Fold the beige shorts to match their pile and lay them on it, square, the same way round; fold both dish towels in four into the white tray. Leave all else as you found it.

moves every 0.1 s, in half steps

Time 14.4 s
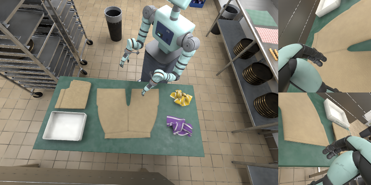C563 R480731441499600501433500426067t513499605i518579606m503578605e514735511 L528736373500600501573499569066t513501605i518421606m504422605e598735416

R555488471498480499500t500509501i500494500m500498500e466490500 L508484451499494502500t500491501i500506501m500502500e499486467
R558486470498478499500t500502500i500499500e463486496 L507482449500492500500t500498500i500501500e495484469
R563486466500476497500t500507500i500496500m500497500e461482489 L509482445500490500500t500493500i500504500
R566486463500474497500t501516499i500491500m500495500e458478483 L511482444497490500500t501485499i500509500m500505500
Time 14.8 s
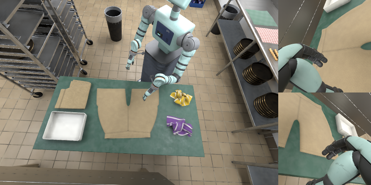C563 R495729432500600500449500414057t513506605i518575606m503576605e507732510 L530733359500600501568499573057t513494605i518425606m503424605e597732409

R568486463498474499500t500498500i500500499m500499500e457474477 L510482441497492500500t499500500i500499500m500501500
R572484461498474499500i500503500e454466472 L510480438500492500500t500505500i500498500
R572484461498472499500m500502500e448456466 L511480437500490500500m500498500
R573484459500472497500e445446461 L511480437498490499500
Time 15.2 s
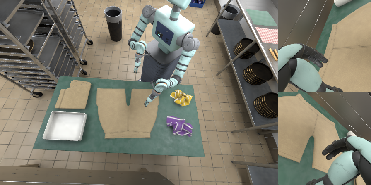C563 R509727425499600500465500406058t513505605i518575605m503575605e497725503 L532730347500600501563499577056t513495605i518425606m503425605e596727401

R573484459500472497500e446436454 L510478438497490500500
R572484461498472499500e454430450 L510478438497490500500
R572484461498472499500e468432448 L510480438500490500500
R571484462500474497500e482434446 L509480440500490500500
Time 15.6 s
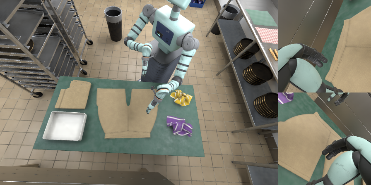C563 R527724414499600500487500401061t513503605i518576605m503576605e487711492 L535726330500600501557499582059t513496605i518425606m503425605e594720393

R570484464500474497500e498444447 L510480441497490500500
R568482463498474499500e518464451 L511480444497490500500
R566482466498476499500 L508480447497492500500
R562484468498476499500 L507480449499492502500
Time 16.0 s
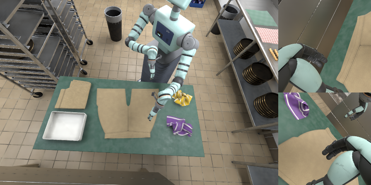C563 R541721406499600501505501400061t513503605i518576605m503576605e491702481 L537722317500600501551499586059t513496605i518425606m503424605e593712386

R558486470498478499500 L509482453500492500500
R554488472498480499500e526474467 L509484457498492499500
R547488475498482499500e515460469 L506484460497494500500
R543488477498484499500e511456471 L504484463497494500500
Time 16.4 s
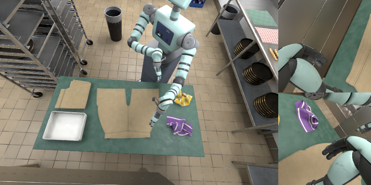C563 R551720400499600501519501402061t513503605i518576605m503576605e496695473 L538720308500600501547499588059t513496605i518425606m503424605e591705381

R538490481498484499500e510458473 L505486469
R532492486500488497500e509462477 L505488476500496500500
R520492492498494499500e506478487 L503490485
hold
